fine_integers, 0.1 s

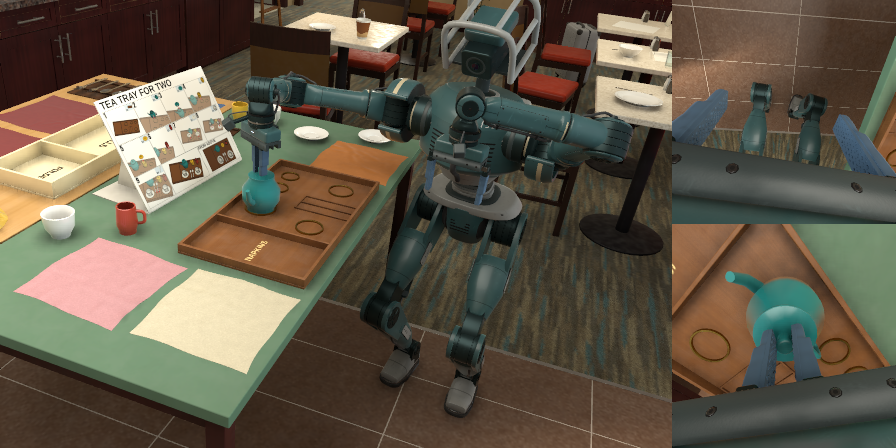R 474 -407 122, -1 1 -100, -33 -94 0, 17. L 408 84 189, 0 0 -100, 0 -100 0, 110. Base. Camera 1682 444 810, -77 -40 -49, -49 87 8
47366,-40658,12196,-30925,5290,132,1707,40774,8380,18908,31406,3,-3,11000,0,0,0

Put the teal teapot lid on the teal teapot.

47370,-40656,12195,-30928,5289,137,3850,40775,8379,18906,31406,3,-2,11000,2,1,1
